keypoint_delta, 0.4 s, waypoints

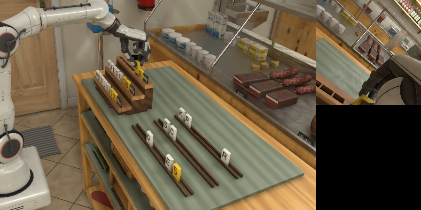R -53 583 1360, 20 98 -1, 89 -18 43, 7, tips 21 50 176, 34 78 178, 9 79 178, -14 60 79, -31 60 72. Base. Camera 784, 3 51 86, 100 -6 0

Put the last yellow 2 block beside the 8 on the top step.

R500507501507498503495501497t502519494i498491497m500492496r500500500l501500500
